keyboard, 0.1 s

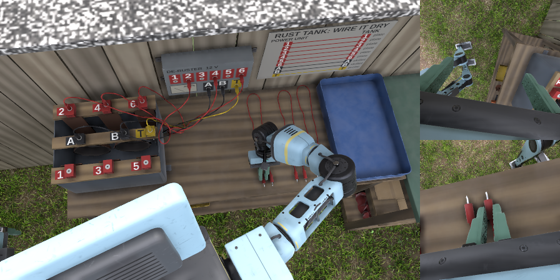R 215 1298 288, 7 84 -54, -99 0 -13, 11. L -522 974 -3, 1 100 0, -9 0 100, 110. Base. Camera 2075, 1 95 32, 100 -1 0

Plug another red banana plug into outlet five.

R> r4 x11
